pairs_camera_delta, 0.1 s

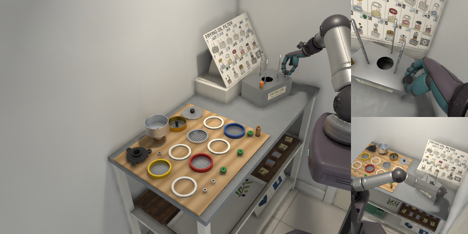R 593 -242 1565, -17 86 48, -44 -50 74, 20, tips 13 28 124, 24 62 125, 6 63 125, -10 43 56, -22 41 51. Base. Camera 1769, -8 -81 -59

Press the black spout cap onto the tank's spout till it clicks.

position x=-4 y=+2 z=-2 grip=-15 thumb thumb_x=+5 thumb_y=+33 thumb_z=-13 index index_x=-3 index_y=-18 index_z=-7 middle middle_x=-1 middle_y=-16 middle_z=-7 ring ring_x=+0 ring_y=+0 ring_z=+0 little little_x=+0 little_y=+0 little_z=+0 | base forward=+0 left=+0 turn_left=+0.0
